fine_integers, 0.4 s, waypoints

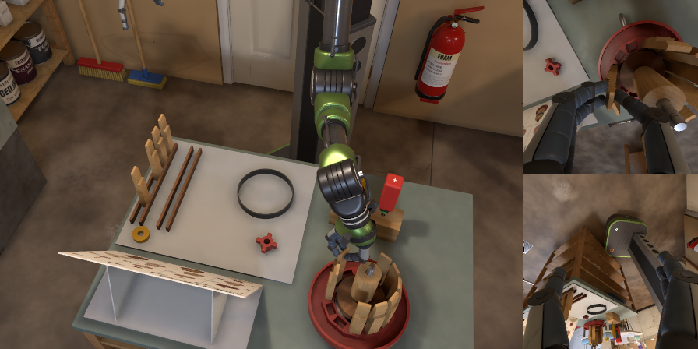R 389 -378 231, -19 25 -95, -96 -27 12, 126, tips 0 -75 146, 12 74 147, -12 74 147. L 350 674 208, 3 -9 -100, -27 96 -9, 6, tips 0 11 145, 12 -11 146, -12 -13 146. Base. Camera 802 1046 1233, -32 -51 -80, -85 52 0
38873,-37821,23087,-23941,18480,4673,12610,0,-7486,14559,1152,7366,14673,-1151,7365,14673,34971,67415,20785,-4263,30932,-1391,595,0,1115,14508,1151,-1131,14634,-1152,-1251,14607,0,0,0

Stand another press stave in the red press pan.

38875,-37801,23090,-23934,18473,4682,12610,0,-7483,14560,1151,7361,14675,-1151,7361,14675,34902,67506,19640,-4330,30919,-1427,0,0,83,14085,1152,-84,14179,-1152,-377,14252,24,58,-6
